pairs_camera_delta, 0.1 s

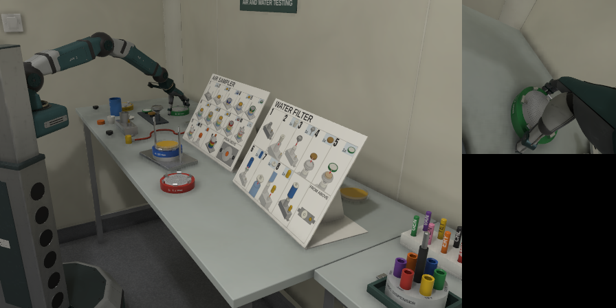R -278 -227 2128, 2 92 38, 59 -32 74, 96, tips 15 -12 123, 21 118 117, 4 114 122. Base. Camera 1412, 0 -93 -36

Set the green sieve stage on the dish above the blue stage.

position x=+0 y=+0 z=+0 rotation rx=+0.0 ry=+0.1 rz=+0.0 thumb thumb_x=+0 thumb_y=+13 thumb_z=+3 index index_x=+0 index_y=-10 index_z=+4 middle middle_x=+0 middle_y=-6 middle_z=+1 | base forward=+0 left=+0 turn_left=+0.0
